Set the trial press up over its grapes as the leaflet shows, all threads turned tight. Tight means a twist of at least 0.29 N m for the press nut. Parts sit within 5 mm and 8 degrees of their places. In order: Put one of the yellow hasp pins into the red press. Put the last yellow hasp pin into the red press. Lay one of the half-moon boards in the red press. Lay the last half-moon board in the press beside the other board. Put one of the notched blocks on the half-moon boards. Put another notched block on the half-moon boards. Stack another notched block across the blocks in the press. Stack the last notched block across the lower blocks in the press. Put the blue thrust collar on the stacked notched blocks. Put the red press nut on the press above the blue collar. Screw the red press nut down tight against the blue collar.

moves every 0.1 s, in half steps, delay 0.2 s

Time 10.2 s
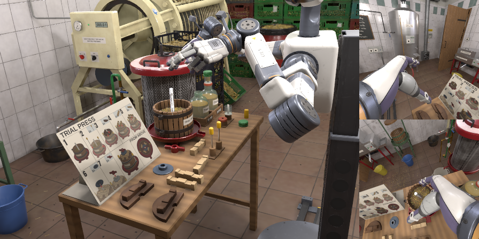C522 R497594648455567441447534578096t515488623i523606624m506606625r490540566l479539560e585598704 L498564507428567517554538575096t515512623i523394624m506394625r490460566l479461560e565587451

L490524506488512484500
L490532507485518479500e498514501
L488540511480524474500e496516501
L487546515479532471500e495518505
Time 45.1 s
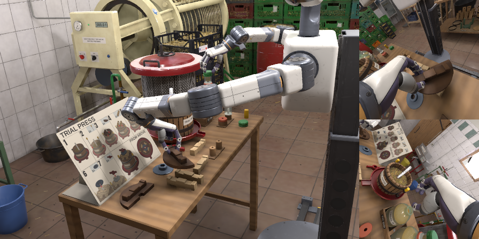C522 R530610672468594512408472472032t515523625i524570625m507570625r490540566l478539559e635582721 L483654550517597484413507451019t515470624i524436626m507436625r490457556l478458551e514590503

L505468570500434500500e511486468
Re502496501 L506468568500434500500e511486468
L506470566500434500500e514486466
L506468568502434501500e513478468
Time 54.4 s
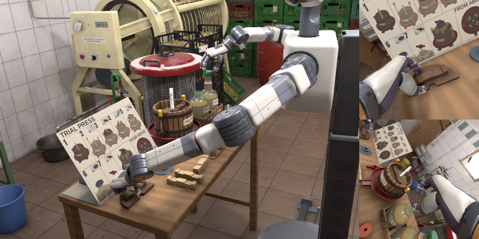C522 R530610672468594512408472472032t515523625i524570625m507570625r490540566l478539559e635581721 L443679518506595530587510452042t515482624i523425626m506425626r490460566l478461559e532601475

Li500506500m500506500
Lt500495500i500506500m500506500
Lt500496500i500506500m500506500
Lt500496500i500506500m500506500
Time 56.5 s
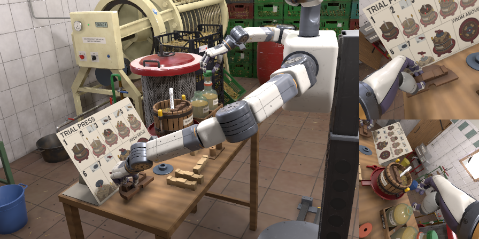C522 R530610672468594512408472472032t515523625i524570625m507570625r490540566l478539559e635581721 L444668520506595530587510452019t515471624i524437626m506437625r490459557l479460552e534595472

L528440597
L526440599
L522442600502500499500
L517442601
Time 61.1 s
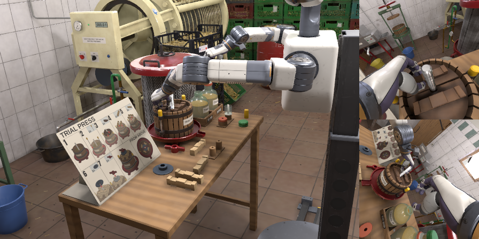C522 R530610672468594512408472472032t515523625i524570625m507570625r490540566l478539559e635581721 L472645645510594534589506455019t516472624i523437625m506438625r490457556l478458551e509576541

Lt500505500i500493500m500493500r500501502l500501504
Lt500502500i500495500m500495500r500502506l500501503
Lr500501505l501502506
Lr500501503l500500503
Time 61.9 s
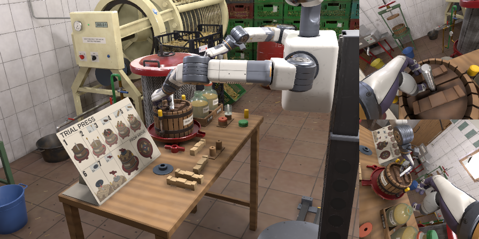C522 R530610672468594512408472472032t515523625i524570625m507570625r490540566l478539559e635581721 L472645645510594534589506455031t515477624i524430625m507432625r490459562l478460556e509576541

Lr500500502l500500501
L496488499m500496501
L496464499r500500502
L500450492499502502500t500503500i500497500m500492501l501501501
L510454480498506501500m500497500
L520468460495514503500m500500499e502466457
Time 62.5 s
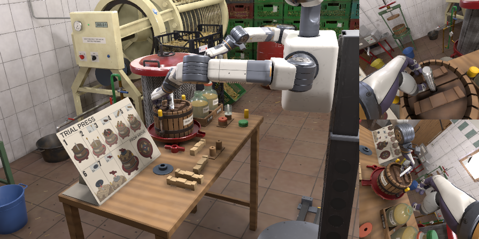C522 R530610672468594512408472472032t515523625i524570625m507570625r490540566l478539559e635581721 L472642645510594534589506456033t515477624i524430625m506428626r490459565l478460559e509574541

L528476439493524504500
L536488419488534507500
L542494404485542510500
L545502399484546512500
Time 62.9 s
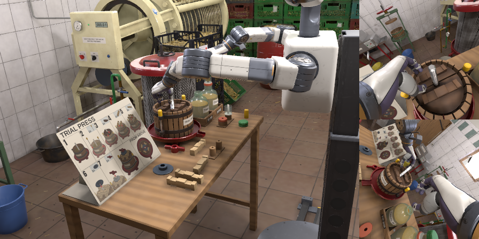C522 R530610672468594511408472472032t515523625i524570625m507570625r490540566l478539559e635581721 L475635638511595530585507447038t515479624i524427625m506426625r490459566l479461560e510568532

L544512398486548513500e518488407
L542522397485550515500
L539528399487554517500
L538536396488556520500
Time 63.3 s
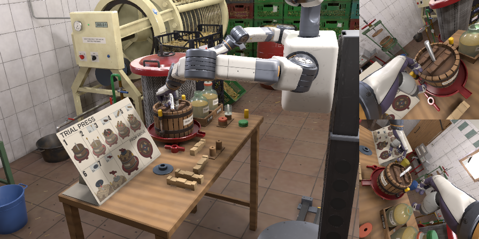C522 R530610672468594511408472472032t515523625i524570625m507570625r490540566l478539559e635581721 L484635617510598517564507424038t515480624i524427625m506426625r490459566l479461560e512564513

L535542400490558522500
L532546401492558523500
L530548401493558523500e541544416
L529548398497556524500e549544416
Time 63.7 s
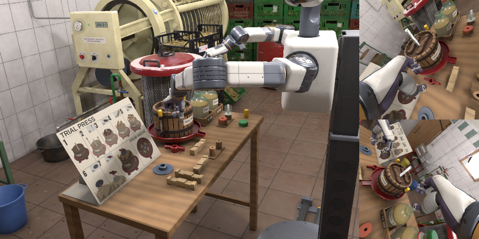C522 R530610672468594511408472472032t515523625i524570625m507570625r490540566l478539559e636581721 L491642596500600507530506405038t515480624i524427625m506426625r490459566l479461560e518569495

L529548398500554523500e557546416
L528548396502552521500e561544424
L530548394503550520500
L528544396505546520500
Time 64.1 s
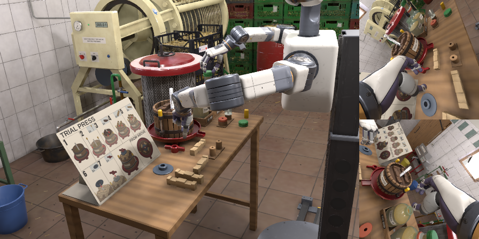C522 R530610672468594511408472472032t515523625i524570625m507570625r490540566l478539559e636581721 L496651576486599507491506401038t515480624i524427625m506426625r490459566l479461560e527578477

L530544396505542518500
L529544398504538514500
L527544406505532512500
L523546427504524509500
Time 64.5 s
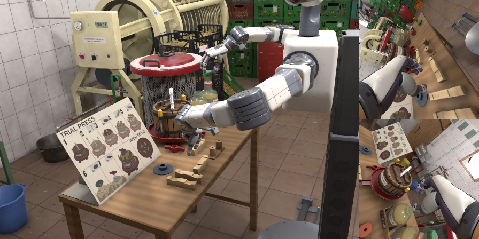C522 R530610672468594511408472472032t515523625i524570625m507570625r490540566l478539559e636581721 L502660555477596516460506409038t515480624i524427625m506426625r490459566l479461560e542584463

L515548454
L506540479
L500524492
L501510498
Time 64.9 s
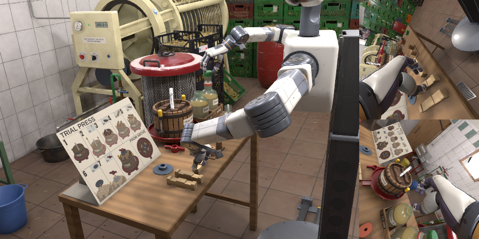C522 R530610672468594512408472472032t515523625i524570625m507570625r490540566l478539559e636581721 L507669540474594523445505417038t515480624i524427625m506426625r490459566l479461560e551586457

hold
hold
hold
L498500501
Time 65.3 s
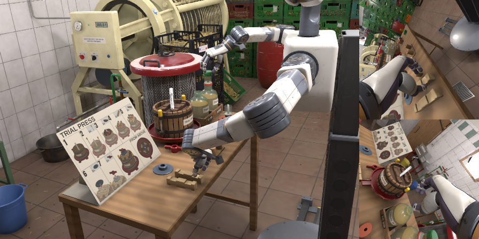C522 R530610672468594512408472472032t515523625i524570625m507570625r490540566l478539559e635581721 L507673539474594523445505417038t515480624i524427625m506426625r490459566l479461560e550587458

hold
hold
L503512503t500499500
L505524504500502500500t500494499i500503499m500502499r500500499l500500499
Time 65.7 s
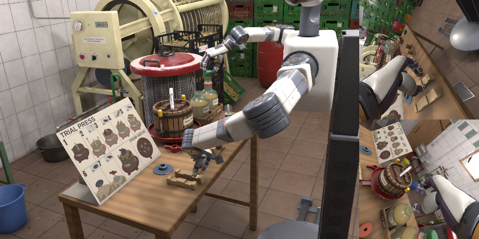C522 R530610672468594512408472472032t515523625i524570625m507570625r490540566l478539559e635581721 L507673539474594523445505417038t515480624i524427625m506426625r490459566l479461560e550587458

L503530503t500497500i500503500m500503500l500499500
L500528500t500494499l500500499
L500524500t501490498i499505499m500505499r500500497l500500498
L502518501t500499500i500501500m500501500r500501500l500501500
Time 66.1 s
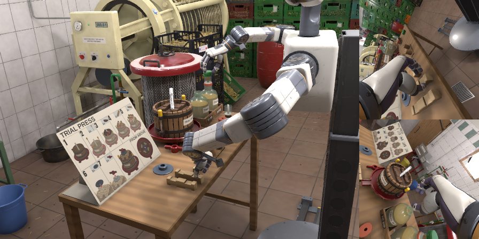C522 R530610672468594512408472472032t515523625i524570625m507570625r490540566l478539559e635581721 L508676539474594523444505417033t515476624i524429625m506428625r490459566l479461559e548588459

L501510498t500496500i500503500m500502500r500500499l500500499
L497504495t500492498i500505499m500504499r500499498l500499498
Lt501486496i499508498m500507498r500500497l501499497
Li499507498m500507498r500500497
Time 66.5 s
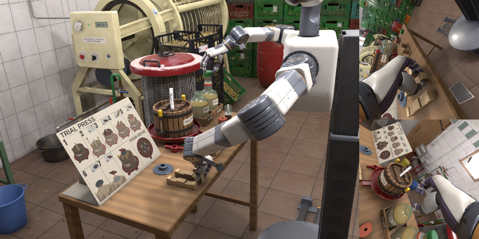C522 R530610672468594512408472472032t515523625i524570625m507570625r490540566l478539559e635581721 L508680539474594523444505417025t516472623i524431625m506431625r490460565l479461558e547589460

Lt501489497i499507499r500500497l501499498
Ll500500498
Lt501488497i499508499r500500497l500500498
Li499508498m500506498l500500498
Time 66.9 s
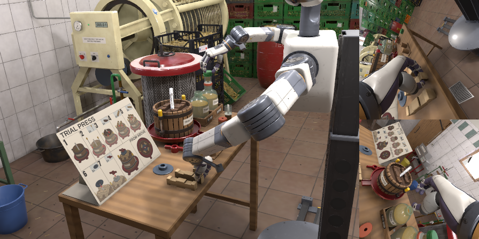C522 R530610672468594512408472472032t515523625i524570625m507570625r490540566l478539559e635581721 L507680539474594523444505417020t516468623i524434625m506434624r491459560l479460554e547589460

Lt501487496r499499497l500499498
L500486500
L500462500
L497442510t501486496i499508498m499507498r500499499l500499499
L494432527
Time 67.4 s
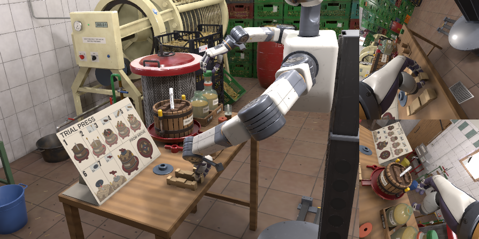C522 R530610672468594512408472472032t515523625i524570625m507570625r490540566l478539559e635581721 L507679539474594523444505417019t515469623i524434625m506434624r490459557l479459552e547589460

L488432551e486486506
L484434572502498501500e465486521
L482438586
L484440591
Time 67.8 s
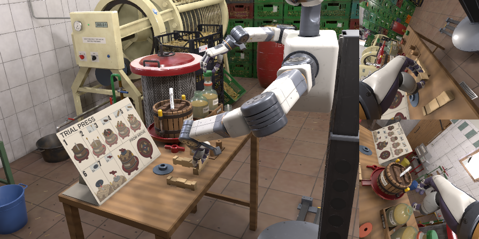C522 R530610672468594512408472472032t515523625i524570625m507570625r490540566l478539559e635581721 L506665546474594523444505417019t515469623i524434625m506434625r490458556l478458551e548586459

L486440592501498502500
L485440589
L484436591e448474550
L487436590502498501500
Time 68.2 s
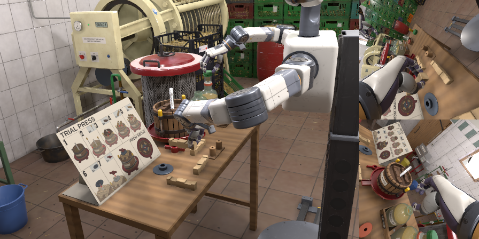C522 R530610672468594512408472472032t515523625i524570625m507570625r490540566l478539559e635581721 L503655561473594523445505417019t515469623i524434625m506434625r490458556l478458551e539583466

L487434590
L485436589501498502500
L483442589501496502500
L481446595e453466578
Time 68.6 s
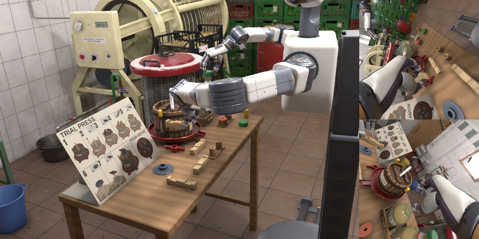C522 R530610672468594512408472472032t515523625i524570625m507570625r490540566l478539559e635581721 L499640582472593523446505416019t515469623i524434625m506434625r490458556l478458551e528578477

L478458598501498502500e455468585
L475466603503498503500e460468590
L473480603e463486593
L470488604501498502500e467490601
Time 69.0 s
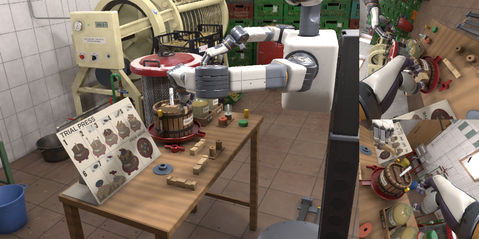C522 R530610672468594512408472472032t515523625i524570625m507570625r490540566l478539559e635580721 L495630602471593523448505415019t515469623i524434625m506434625r490458556l478458551e518572492

L472504600
L475518597501498502500
L481528580
L492536556
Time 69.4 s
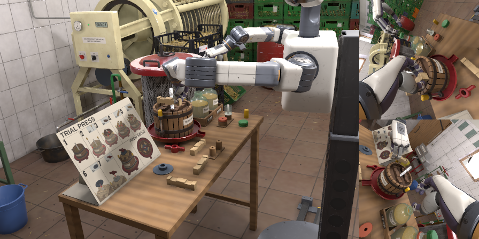C522 R530610672468594512408472472032t515523625i524570625m507570625r490540566l478539559e635581721 L490629622470592523449505414019t515469623i524434625m506434625r490458556l478458551e511570512

L500532529
L503520511
L501510502
hold
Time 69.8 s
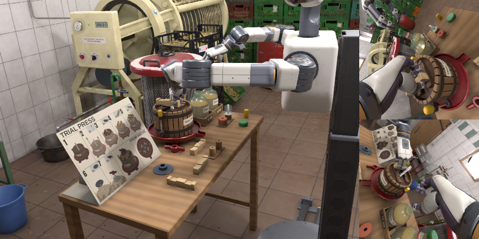C522 R530610672468594512408472472032t515523625i524570625m507570625r490540566l478539559e635581721 L488635633469592524449505414019t515469623i524434625m506434625r490458556l478458551e509574525

hold
hold
hold
L504504501499496502500
L507510504
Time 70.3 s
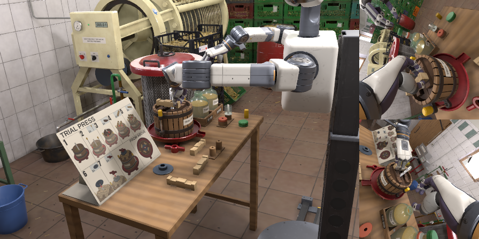C522 R530610672468594512408472472032t515523625i524570625m507570625r490540566l478539559e635581721 L488636633469592524449505414019t515469623i524434625m506434625r490458556l478458551e509575525

L507510504499496502500e500490506
L503506503e501492504
L500504500e499498502
L500508500e499504502
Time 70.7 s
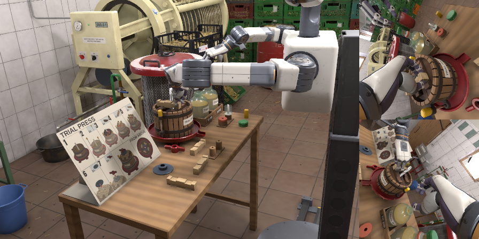C522 R530610672468594512408472472032t515523625i524570625m507570625r490540566l478539559e635581721 L489638634467592523451504413019t515469623i524434625m506434625r490458556l478458551e509574526

L498510499499500498500e499508504
L500512500e499508504
L500508500499500498500e499506504
L500508500499500498500t502489497i499506499m500505499r500499499e499506502
